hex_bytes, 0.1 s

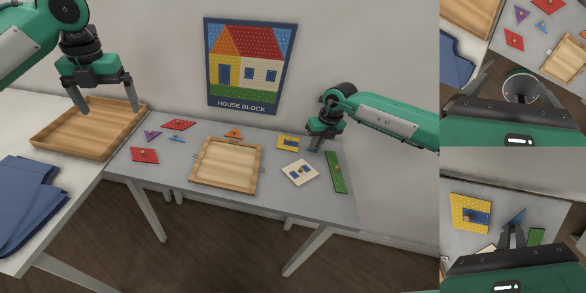R 353 533 521, -1 100 0, 99 1 11, 12. L -266 285 408, 0 100 0, 100 0 6, 110. Base. Camera 555, 0 72 70, 100 0 0

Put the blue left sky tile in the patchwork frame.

8027ED78D8017FB82AFFF800800800800800800000800800800
